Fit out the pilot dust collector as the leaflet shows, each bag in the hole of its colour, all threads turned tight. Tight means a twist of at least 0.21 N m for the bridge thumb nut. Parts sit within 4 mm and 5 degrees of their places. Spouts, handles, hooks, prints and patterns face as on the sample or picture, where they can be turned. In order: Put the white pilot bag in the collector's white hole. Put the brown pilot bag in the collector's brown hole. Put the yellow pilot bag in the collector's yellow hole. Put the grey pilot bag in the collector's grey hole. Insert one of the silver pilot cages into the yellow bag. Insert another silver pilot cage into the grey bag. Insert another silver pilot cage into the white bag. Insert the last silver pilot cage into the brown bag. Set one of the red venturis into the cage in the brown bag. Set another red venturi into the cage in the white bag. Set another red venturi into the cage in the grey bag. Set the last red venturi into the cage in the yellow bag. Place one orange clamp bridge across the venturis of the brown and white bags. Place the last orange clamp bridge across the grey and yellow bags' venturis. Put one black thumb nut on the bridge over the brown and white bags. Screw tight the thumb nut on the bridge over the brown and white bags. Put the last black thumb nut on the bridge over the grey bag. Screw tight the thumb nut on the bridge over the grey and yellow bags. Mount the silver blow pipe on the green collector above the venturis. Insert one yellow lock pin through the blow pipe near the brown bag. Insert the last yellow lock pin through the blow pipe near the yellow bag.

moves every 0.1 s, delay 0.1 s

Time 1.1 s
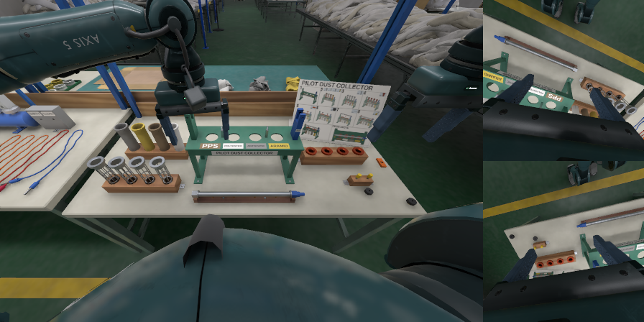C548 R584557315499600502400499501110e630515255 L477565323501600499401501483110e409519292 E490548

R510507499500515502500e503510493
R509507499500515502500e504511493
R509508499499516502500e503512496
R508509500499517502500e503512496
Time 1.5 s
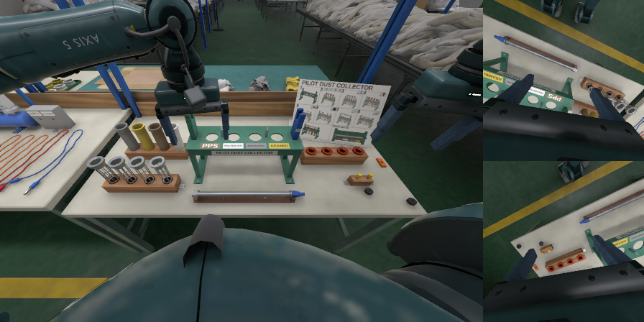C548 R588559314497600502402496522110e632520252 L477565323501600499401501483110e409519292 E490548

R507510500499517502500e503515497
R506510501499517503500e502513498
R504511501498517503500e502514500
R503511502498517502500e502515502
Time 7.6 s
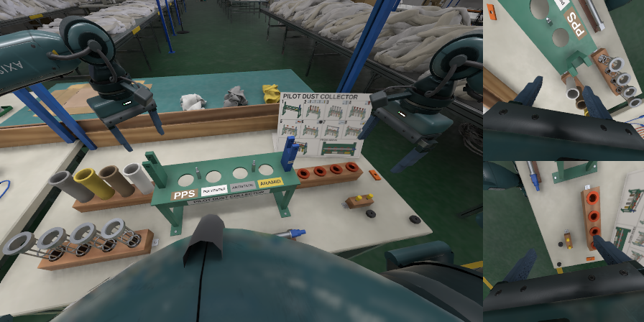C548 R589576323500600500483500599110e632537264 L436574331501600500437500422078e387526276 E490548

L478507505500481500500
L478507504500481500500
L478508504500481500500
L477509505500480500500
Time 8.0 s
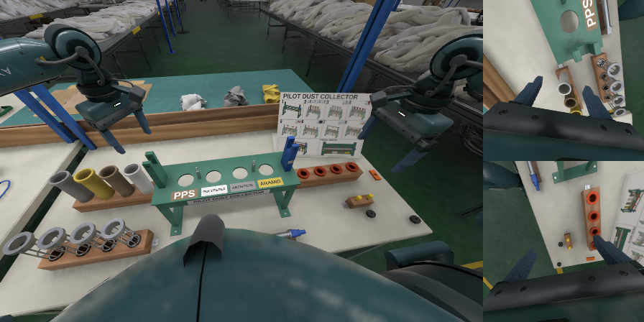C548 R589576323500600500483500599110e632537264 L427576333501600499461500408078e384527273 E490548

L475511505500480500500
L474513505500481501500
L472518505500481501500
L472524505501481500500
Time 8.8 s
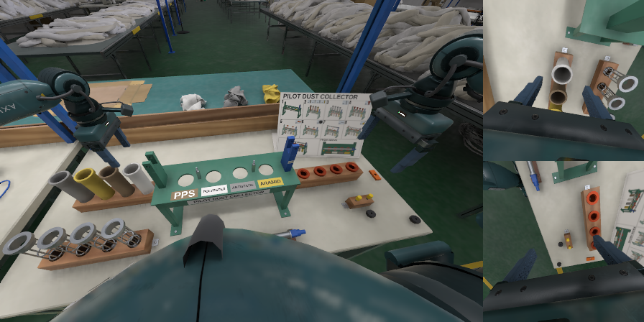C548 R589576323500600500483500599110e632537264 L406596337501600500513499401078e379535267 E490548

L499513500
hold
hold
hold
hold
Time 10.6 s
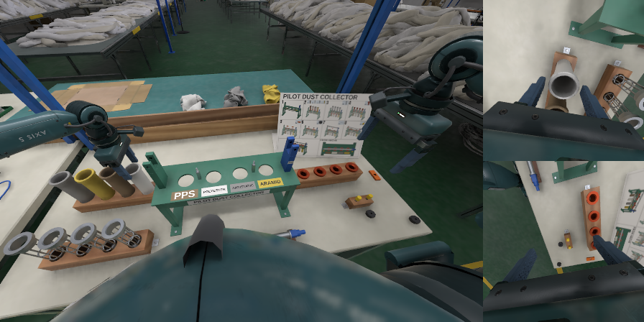C548 R589577323500600500483500599110e632537264 L405612337501600500517500401063e380541269 E490548

hold
hold
L500499500
L500491500
L500481500
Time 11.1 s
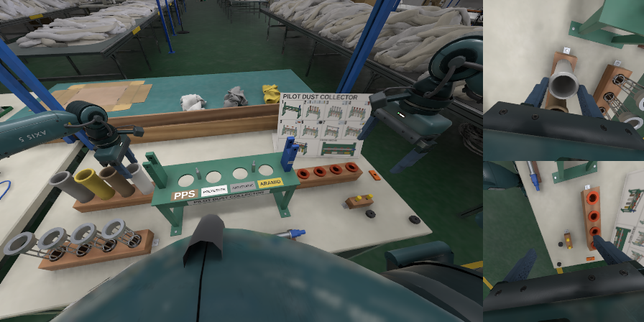C548 R589577323500600500483500599110e632537264 L405612337501600500517500401056e379541269 E490548

L500469500
L501460500
L504453501
L507450501
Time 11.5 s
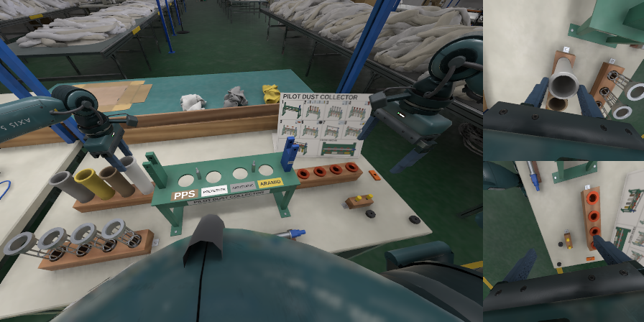C548 R589577323500600500483500599110e632537264 L405601337501600500517500401056e379537268 E490548

L512449502
L518450503
L524452503e511478510
L528455503e513478511
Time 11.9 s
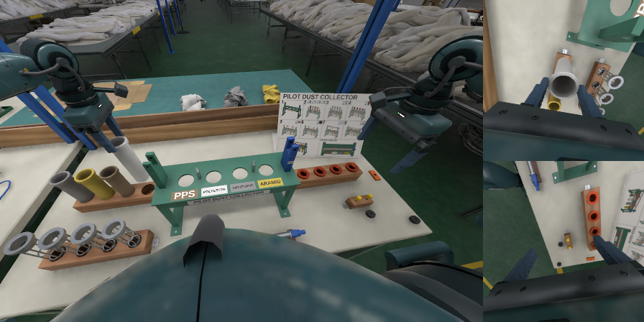C548 R589577323500600500483500599110e632537264 L410579338501600500517500401056e381530269 E490548

L531458503e515479512
L535460502
L539464501
L542467499
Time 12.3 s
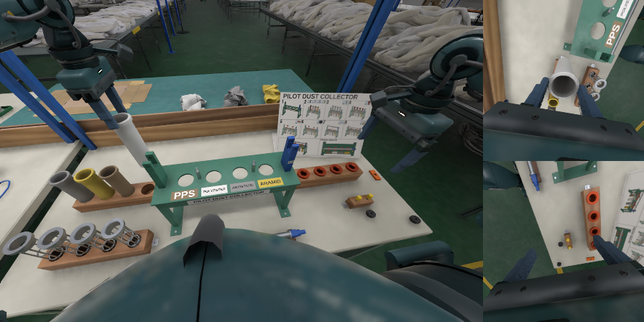C548 R589576323500600500483500599110e632537264 L423561339501600500517500401056e387520275 E490548

L545471497
L548475496
L549481494e526477510
L551484491e526476508
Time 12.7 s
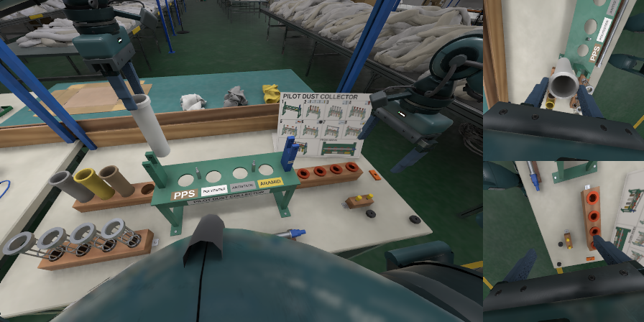C548 R589576323500600500483500599110e632537264 L442548338500600499517499401056e397513282 E490548

L550489489e526483509
L550495488
L548504486
L545512484
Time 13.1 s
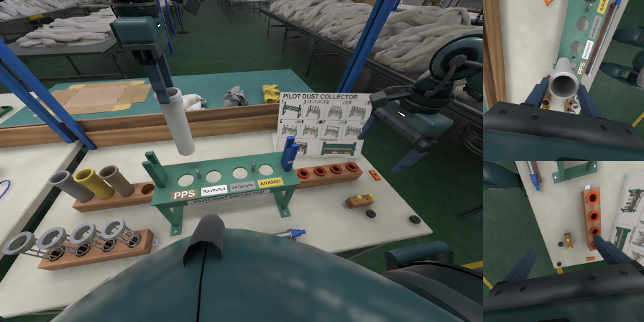C548 R589576323500600500483500599110e632537264 L463543334501600499517499401056e409505286 E490548

L533524485
L520532487
L508530492
L501521496
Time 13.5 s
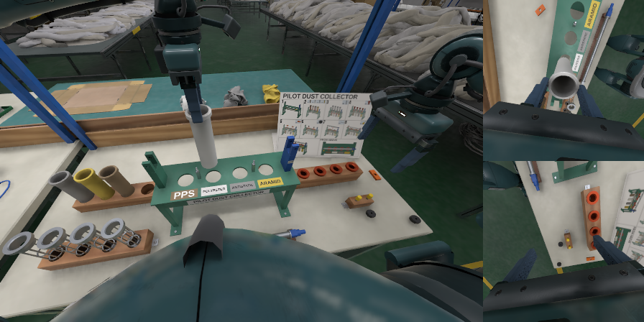C548 R589576323500600500483500599110e632537264 L478552328501600500517499401056e414507290 E490548

L499511498
hold
hold
hold
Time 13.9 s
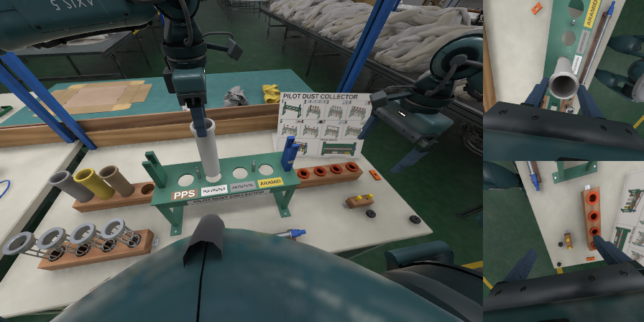C548 R589576323500600500483500599110e632537264 L478558326501600499517499401056e413510290 E490548

L500505501
L500510501501500500500
L499513500
L499512500
L500511500
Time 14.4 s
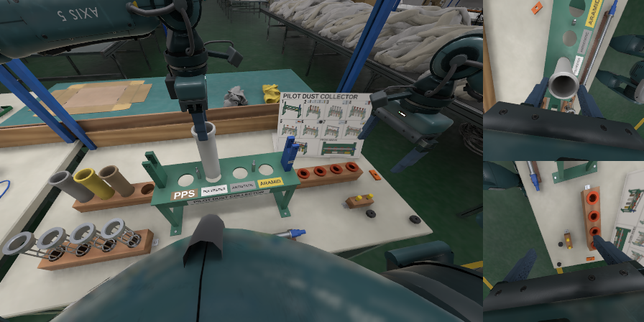C548 R589576323500600500483500599110e632537264 L478562327501600500517500401056e412511291 E490548

L500511500
L500511500
L500511500
L500514501e500503501
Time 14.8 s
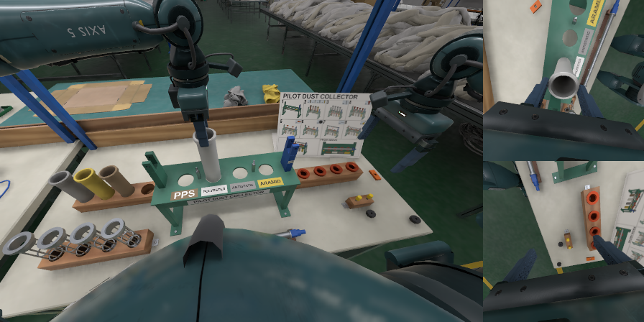C548 R589576323500600500483500599110e632537264 L478566327501600500517500401056e412513291 E490548

L500516501
L500512501
hold
hold
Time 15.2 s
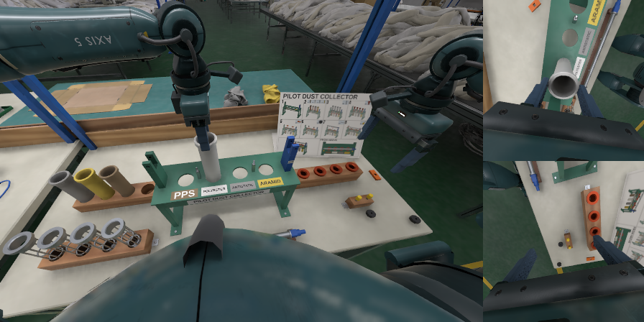C548 R589576323500600500483500599110e632537264 L478569327501600500517500401056e412514292 E490548

hold
L499513501
L499522501
L499532501
L500538501
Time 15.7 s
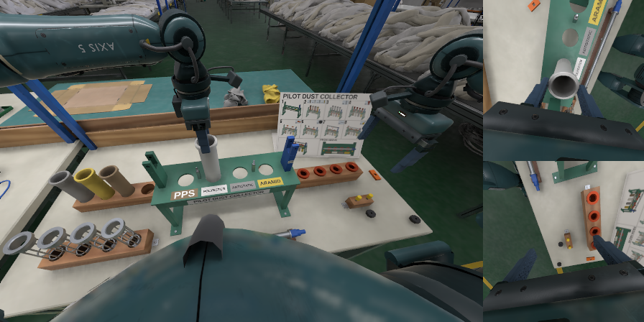C548 R589576323500600500483500599110e632537264 L478572327501600500517500401056e411516292 E490548

L500541502
L499542502
L499543501
L499543501
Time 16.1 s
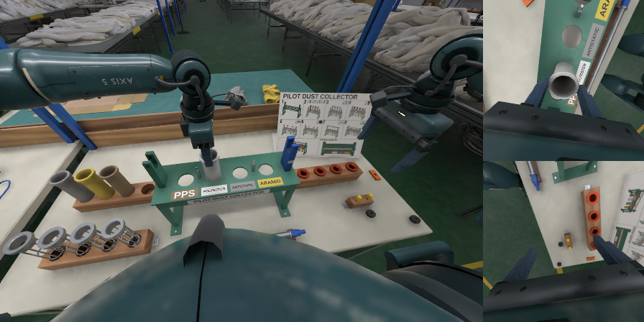C548 R589576323500600500483500599110e632537264 L478586327501600500517499401056e411522294 E490548

L499540502
L499535502
L499529502e504509503
L499524502e502509502
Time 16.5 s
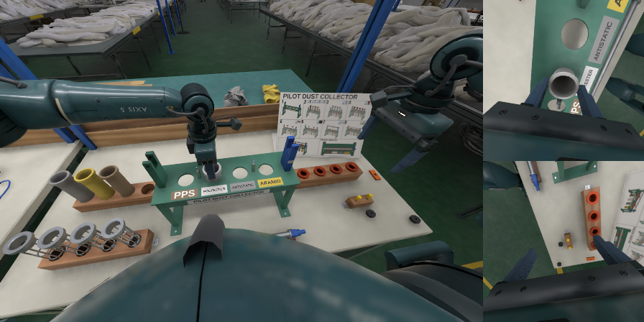C548 R589576323500600500483500599110e632537264 L478599327501600500517500401056e411529296 E490548

L499520502e502510502
L499519502e503508502
L499514501e501506501
hold
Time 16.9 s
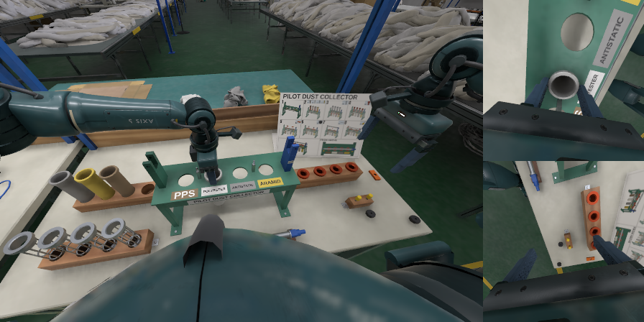C548 R589576323500600500483500599110e632537264 L479606327501600500517500401056e412532296 E490548

L499506501
L499502501
hold
L499501501
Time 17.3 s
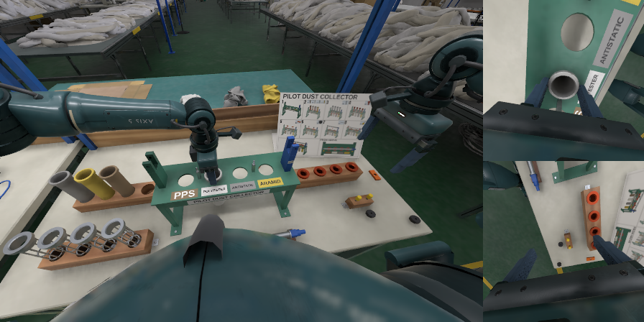C548 R589576323500600500483500599110e632537264 L478606327501600500517500401056e412532296 E490548

hold
hold
L499502501500499501516
hold
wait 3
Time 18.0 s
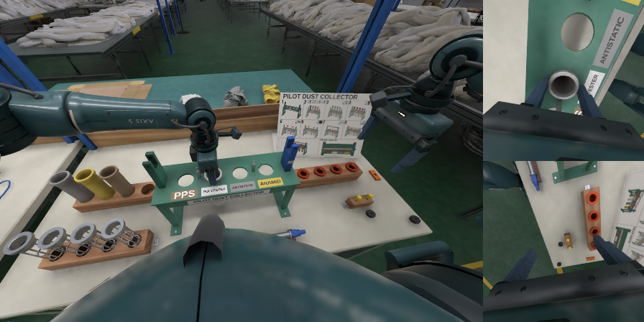C548 R589576323500600500483500599110e632537264 L478606327501600500517500401056e412532296 E490548

hold
L500500500500500500500
hold
L500495500
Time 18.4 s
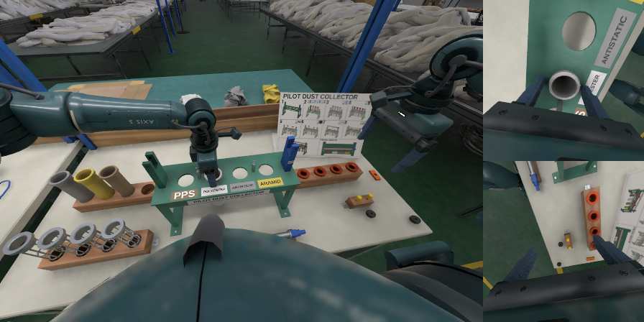C548 R589576323500600500483500599110e632537264 L478606327501600500517500401072e412532296 E490548

L501487500
L497480500500500500506
L490477501
L479473502
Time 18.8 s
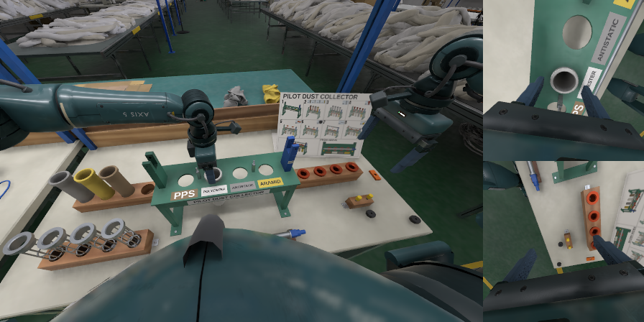C548 R589576323500600500483500599110e632537264 L477600327501600500517500401077e411530295 E490548

L469468503
L462466504
L459466505
L458467505
